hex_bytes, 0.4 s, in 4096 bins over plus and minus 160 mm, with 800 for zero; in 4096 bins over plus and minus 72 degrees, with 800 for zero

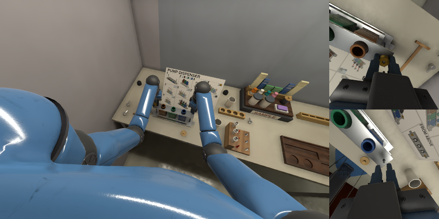R 192 714 429, 0 100 0, 75 0 66, 14. L -67 753 513, 0 100 0, -100 0 2, 24. Base. Head 18 58. Camera 1688, 0 85 52, 100 0 0

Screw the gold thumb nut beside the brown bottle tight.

800800800800800800D8F7F980480180080080097A800800800800800
